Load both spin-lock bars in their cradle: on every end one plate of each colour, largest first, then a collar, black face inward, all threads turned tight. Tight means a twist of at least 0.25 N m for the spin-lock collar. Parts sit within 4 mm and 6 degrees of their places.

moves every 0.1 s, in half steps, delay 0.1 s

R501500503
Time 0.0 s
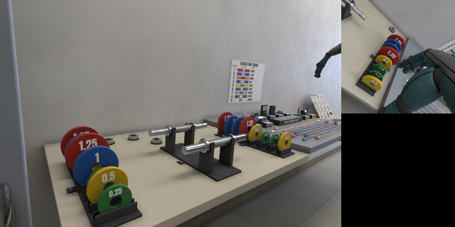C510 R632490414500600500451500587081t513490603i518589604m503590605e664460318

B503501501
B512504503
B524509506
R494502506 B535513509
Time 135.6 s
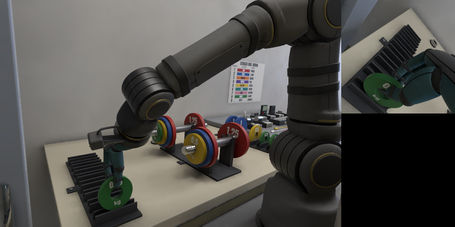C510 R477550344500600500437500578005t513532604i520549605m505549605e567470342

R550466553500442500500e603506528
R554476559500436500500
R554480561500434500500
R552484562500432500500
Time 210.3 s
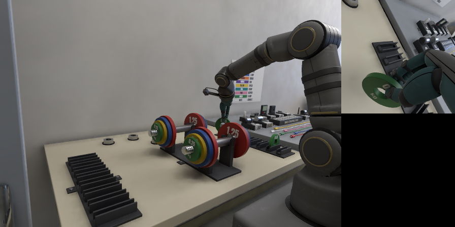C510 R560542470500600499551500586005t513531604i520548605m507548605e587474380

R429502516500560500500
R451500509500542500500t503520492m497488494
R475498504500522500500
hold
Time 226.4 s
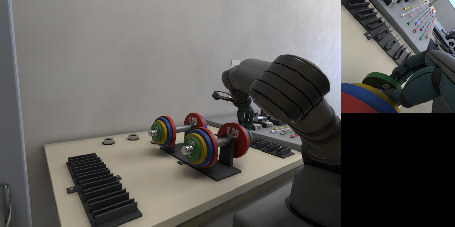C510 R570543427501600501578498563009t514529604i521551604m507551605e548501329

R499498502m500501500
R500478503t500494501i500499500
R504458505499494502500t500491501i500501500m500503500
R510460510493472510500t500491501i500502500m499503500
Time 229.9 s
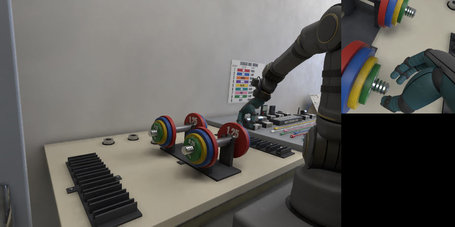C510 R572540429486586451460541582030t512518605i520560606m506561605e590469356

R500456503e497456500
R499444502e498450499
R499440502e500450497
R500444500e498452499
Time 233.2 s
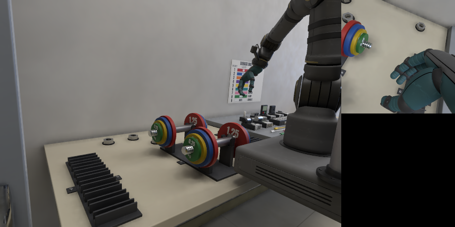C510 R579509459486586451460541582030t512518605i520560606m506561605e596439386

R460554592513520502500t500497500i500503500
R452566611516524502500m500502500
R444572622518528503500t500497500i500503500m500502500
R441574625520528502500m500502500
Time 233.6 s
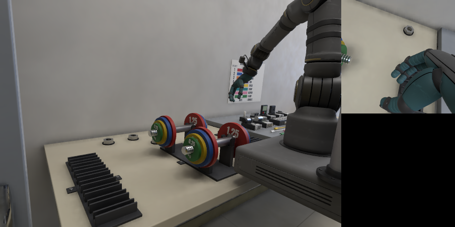C510 R572519475480589459471534589035t512516605i520563606m506563605e603439398

R441574625522528504500t500497500i500503500m500503500
R441574625522528504500
R441576625520528502500t500497500i500503500m500503500
R441576625520528502500
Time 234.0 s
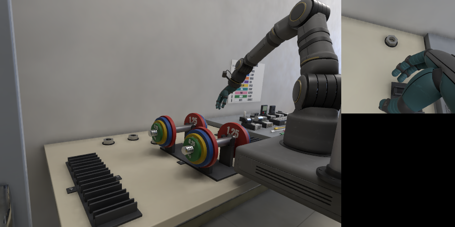C510 R560534501471593475488522597041t512513605i520566605m506566605e605449423

R441576625522528501500t501497500i500503500m500503500
R441576625523528502500i500502500
R441576623523528502500t500497500i500503500m500503500
R444574622522528501500
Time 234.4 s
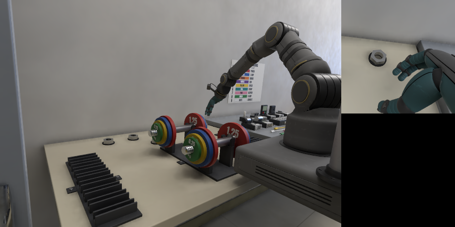C510 R550548524467594491505511599047t513510605i520569605m506569605e592464439

R449564608519526501500t500497500i500502500m500503500
R458552588516520502500
R474532553513512502500
R488514523
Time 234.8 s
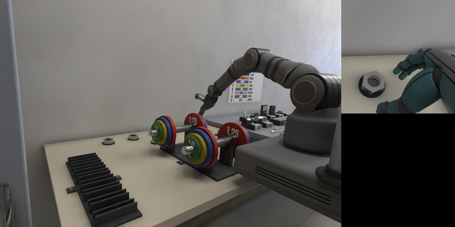C510 R543558540466594503517503599051t513508605i520571605m506572605e582479445

R495502506
hold
hold
R487520511500504500500
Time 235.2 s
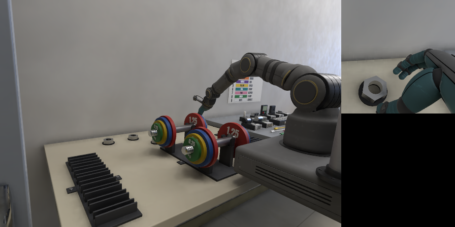C510 R541559542466594506518500598052t513507605i520571605m506572605e580483446

R477540518
R470556520500504500500
R475556514
R485538507
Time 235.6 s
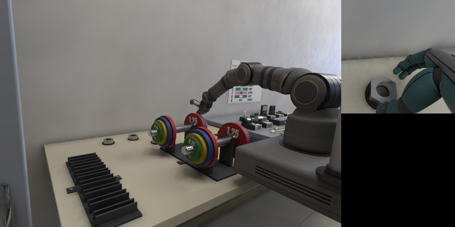C510 R537567545466594506520501598052t513507605i520571605m506572605e577495448

R493518503
hold
Rt500503500i500497500m500497500
Rt500505500i500495500m500495500
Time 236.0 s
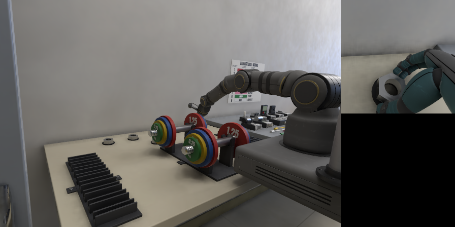C510 R536570545466594507520500598052t513507605i520571605m506572605e576498448

Rt500505500
Rt500505500i500495500m500495500
Rt500504500i500495500m500495500
Rt500499500i500495500m500498500
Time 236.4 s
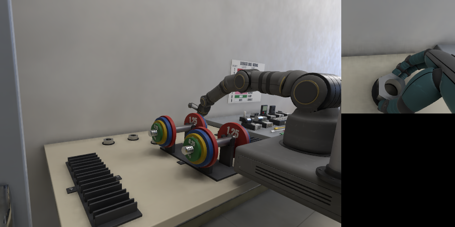C510 R536570545466594507520500598042t513512605i520565605m506567605e576498448

Ri500495500m500501500
Rt500503500i500499500m500499500
Rt501511498i500497499m499496499
Rt501518497i499495499m499492498
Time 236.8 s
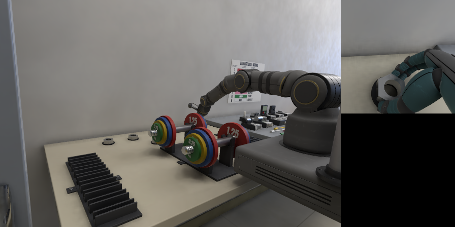C510 R536570545466594507520500598040t513512605i520563605m506565605e576498448

Rt501518497i499493499
Rt501517497i499491498m500491498
hold
Rt500512498i500494499m500494499
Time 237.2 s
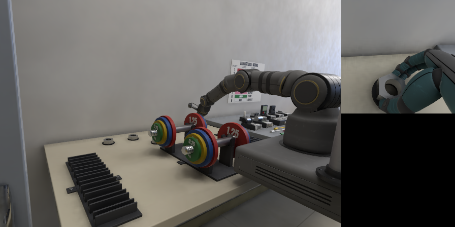C510 R536570545466594507520500598038t513513604i520563605m505565605e576498448

hold
hold
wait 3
R501500498
hold
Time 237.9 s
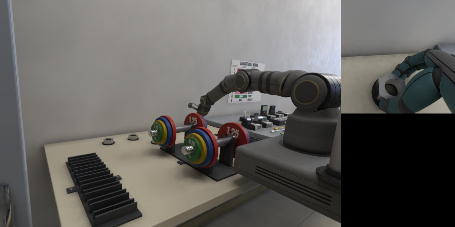C510 R536570545466594507520500598038t513513604i520563605m506565605e576498448

hold
hold
R504476491
R510450483498500503500
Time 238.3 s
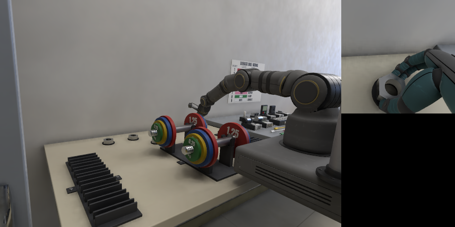C510 R536569545466594507520500598038t512513604i520563605m506565605e576496447

R518426461491498516500t501513498m500493498
R526418440481496533500t502514498i499493499m500492498
R528420417472492549500t502516498i499492499m499491498
R528424404469490557500t502517497i499491498m499491498
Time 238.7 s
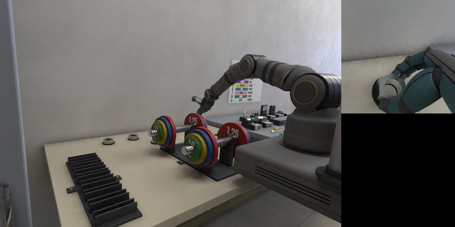C510 R539558537455589500519510598038t513513604i520563605m506565605e588476446

R523434400468488561500
R523446400467488563500
R523462403467488563500
R525472404466488564500e661552483
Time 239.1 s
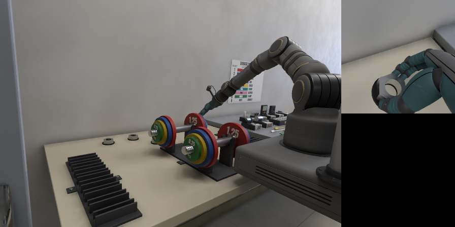C510 R543547518427565481505533594038t513514604i520563605m505565605e616471443

R525484404466490564500
R524492406465490566500
R523506403467490565500
R523518400467490565500
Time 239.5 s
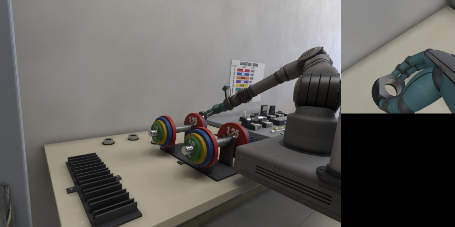C510 R546544500410527466483550585038t513514604i520563605m505565605e641485439

R522532398467490565500
R518542400467490563500
R503538411472492552500
R488528427481494536500
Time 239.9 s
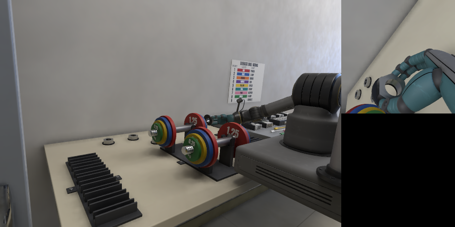C510 R550547484409489460461555574038t513514604i520563605m505565605e652504432

R486514455490496520500
R491506481t500516497
hold
hold
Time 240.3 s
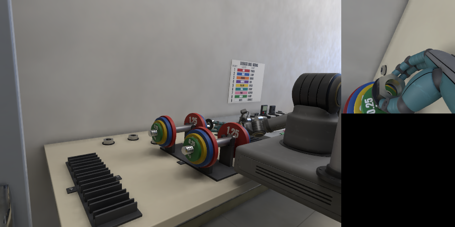C510 R548550474413471459450553568038t513514604i520563605m505565605e654515428

hold
R490500493504500495500
R482500484506500492500
R479498482506500492500
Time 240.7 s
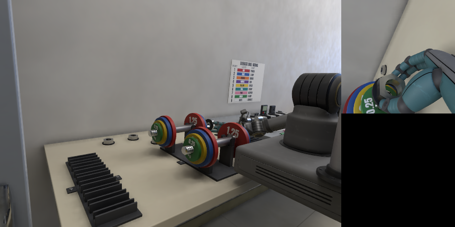C510 R547551473413472459451553569038t512514604i520563605m505565605e654515428

R481498486497500490500
R489498492466498473500
R495498494432498451500
R499498494409500434500
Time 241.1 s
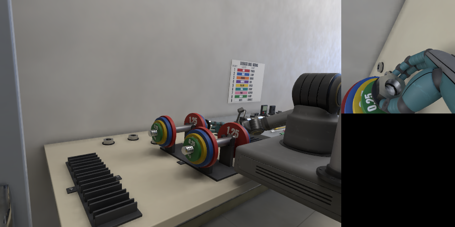C510 R545551471411478461457565562038t512514604i520563605m506565605e651501432

R499496494404500428500e371296542
R500494497402500427500
R498492499402500427500
R497492500402500427500t500518497i499493499
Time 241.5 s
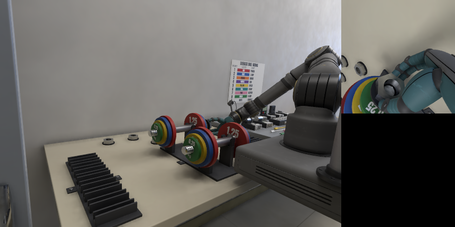C510 R545551470405498468495599510038t513512605i520562605m506564605e626470439

R498492503409498431500
R500494503436498451500
R502498504469498475500
R505500504
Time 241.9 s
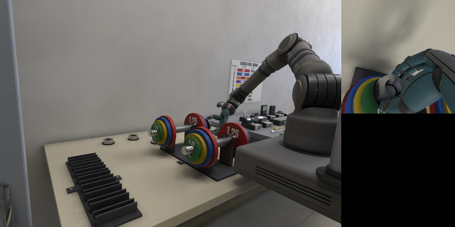C510 R545550470408517464531588463038t511514604i520563605m505565606e610468442

hold
Rt504516497m500490497
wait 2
Rt502508499i500496499m500495498
Rt499500500i499500500m499500500
Rt500499500i500501500m500501500
Rt500498500i500502500m500502500
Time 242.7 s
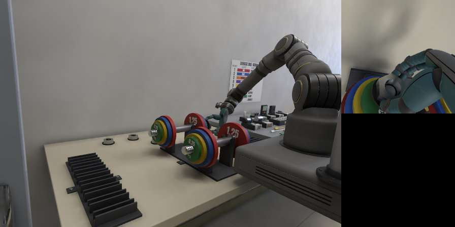C510 R545550471409518463532587462039t511512604i520564605m505565605e610468443

Rt500498500i500502500m500503500
Rt500498500i500503500m500504500
Rt501493500i500509500m500508500
Ri500509500
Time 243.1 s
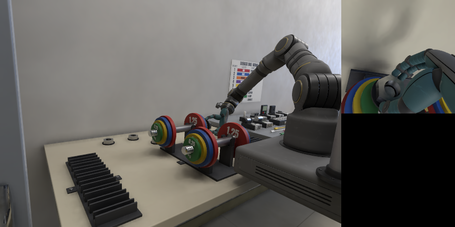C510 R545550471409518463532587462044t511510604i520566605m505568606e610468443

Rt502494500
hold
Rt501499500
hold
R497500500515496511500
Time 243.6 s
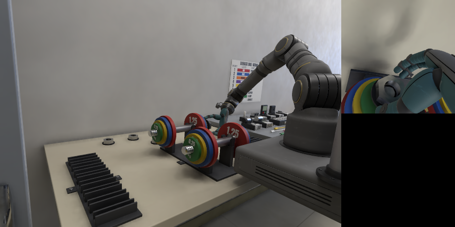C510 R545550471409518463532587462058t512504605i520574605m506575605e610468443

R496500499545490530500e539490487
R494500498569482548500
R498500499582480554500
R500502500585478557500
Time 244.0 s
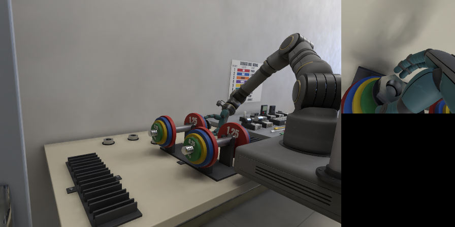C510 R544550471409510460515598490058t512504604i520574605m506575605e619467440

R500502503585480557500e607554489
R500500503587480558500
R499498504585480559500
R495498511585478559500
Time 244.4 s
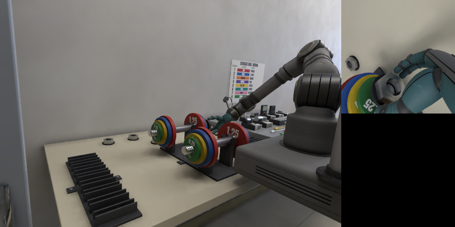C510 R544550470413502451478588542058t512504604i520574605m506575605e638480438

R484498525585478559500
R476496537569484548500
R471492540542492528500
R470496538
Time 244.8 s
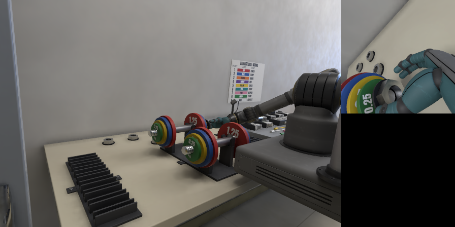C510 R542550474419500441449551569059t513503604i520574605m506575605e646499438

R470510538
R474526533t498507501
R480540525t496509501
R489546509t493509500
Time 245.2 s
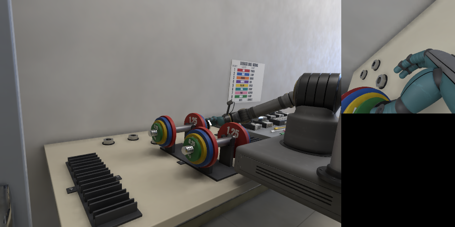C510 R537551481420500440446544572062t519500604i520574605m506575605e640506443

R500548493t490506500
R512538477t489502499
R520524465t491498499
R525506459t494495499
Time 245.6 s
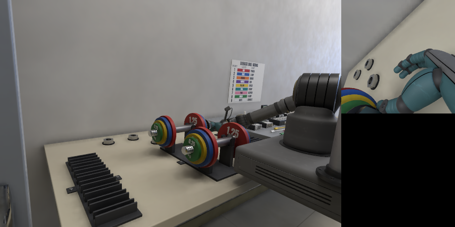C510 R537559480420500441447544572050t512512605i520574605m506575605e641510442

R525490459t497493500
R520474465t500491500
R512460477t503491500
R503454492t506491500
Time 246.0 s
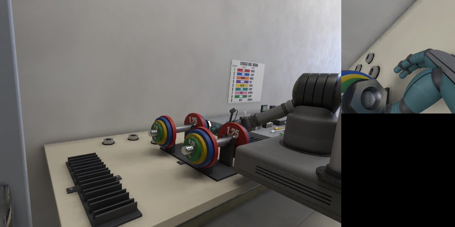C510 R541557473419500441447544573054t505508604i520574605m506575605e646507438

R491456509t508494500
R482466521t510497501
R473480534t509500501
R469498539t508503501e470512525
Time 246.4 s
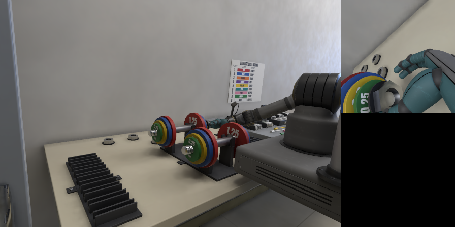C510 R541550473420500440446543572064t509498604i520574605m506575605e646503438

R469516539t504506501
R476532530t501508501
R484542518t497510501
R496548502t495509500
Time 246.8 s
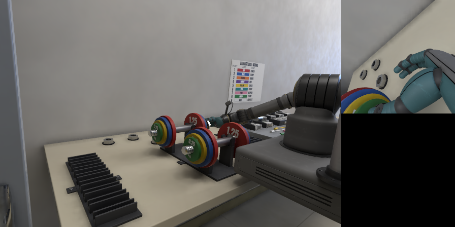C510 R535552480420500440446544572062t522500604i520574605m506575605e639507443

R507544487t493506500
R517534473500500500500t491502500
R523518462t490498500
R525500459t490494500
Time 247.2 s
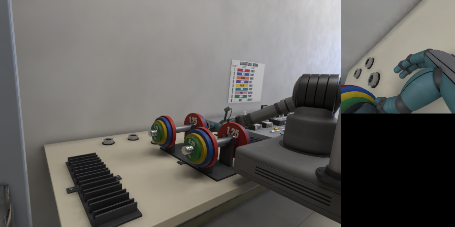C510 R536558479420500441447544572050t519512604i520574605m506575605e640510442

R522480459t493490499
R518466469t497487499
R507456483t502487500
R497456500t505490500
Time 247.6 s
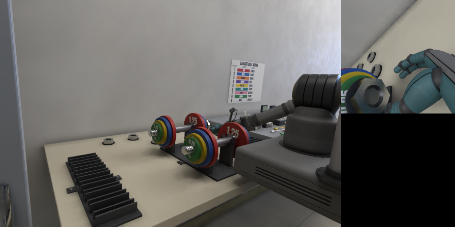C510 R541556472420500441447544572056t504506603i520574605m506575605e646507437

R485460517t508494501
R477472528t509498501
R471488536t509502501
R470508538t507505501
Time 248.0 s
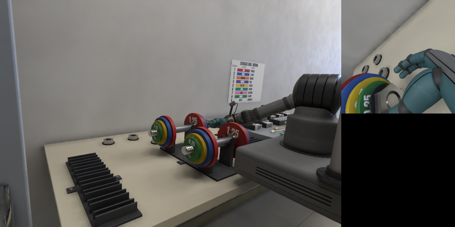C510 R539549473420500440446544572066t509496604i520574605m506575605e645503439

R473526534t504508501
R480538525t500509500
R489546512t496510500
R501546496t494508500
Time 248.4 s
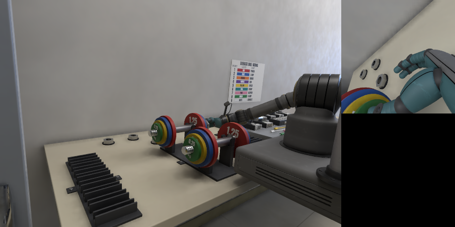C510 R534553480420500440446544572060t522501604i520574605m506575605e638507443

R511542478
R520528465t491500500
R525510459t490496500
R525490459t490492500
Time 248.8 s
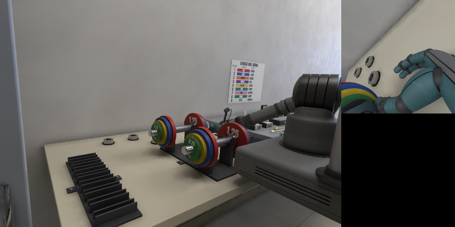C510 R536559477420500441447545572048t516514604i520574605m506575605e641510441

R521472464t494488500
R513460475t499487500
R503454490t504488500
R491458509t507492501
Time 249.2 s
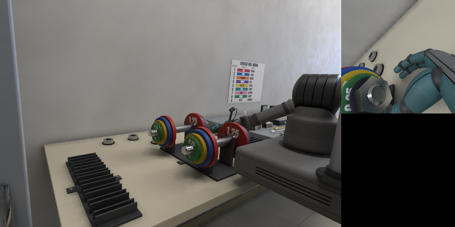C510 R540554471420500440447544572058t504504603i520574605m506575605e646506438

R481466523t509496501
R474480533t509500501
R469498536t509505501
R471516536t506507501
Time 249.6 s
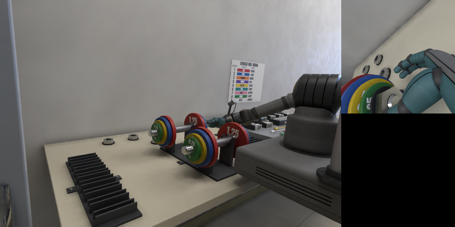C510 R537549473420500440446544572067t510495604i520574605m506575605e644503439

R476534530t502509501
R484544518t498510501
R495548504t495510501
R508544486t494507500
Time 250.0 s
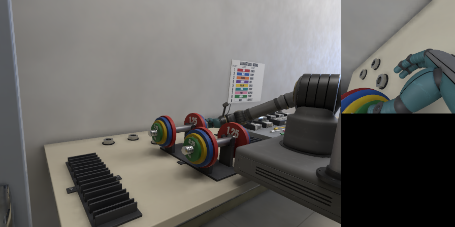C510 R533553479420500440446545572061t522501604i520574605m506575605e638507443

R518534471t492502500
R523518462t490498499
R526500457t490494500
R522482459t492490499e537488473
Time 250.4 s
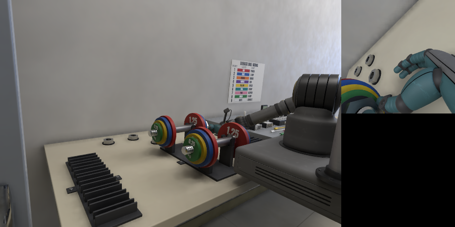C510 R535559476420500441447545572048t516514604i520574605m506575605e640510442

R518466469t497487500e533482475
R510464480t502487500e523482482
Rt506489500e510482493
Rt508494500
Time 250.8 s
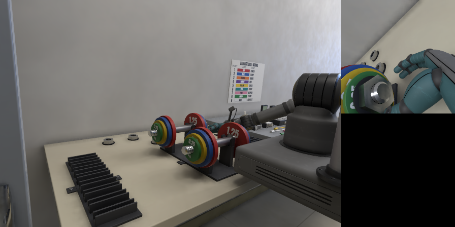C510 R538555470420500441447544572057t504504604i520574605m506575605e646508438

Rt508497500
R502500501t506500500
Rt504502501
R502492497t502504501
